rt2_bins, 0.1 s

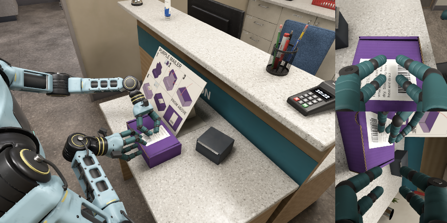R 395 -95 150, 87 -13 -47, 47 -7 88, 26, tips 19 -21 131, 19 21 131, -19 21 131, -19 -21 131. L 500 -32 100, -9 -76 -65, -99 15 -3, 13, tips 19 15 131, 19 -15 131, -19 -16 132, -19 16 131. Base. Camera 153 -554 746, 48 59 -65, 77 -64 0

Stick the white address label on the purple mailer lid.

0 128 127 129 128 128 128 196 128 128 128 128 128 128 128 128 128 128 128 128 128 128 127 128 128 128 225 128 128 128 128 128 128 128 128 128 128 128 128 128 128 128
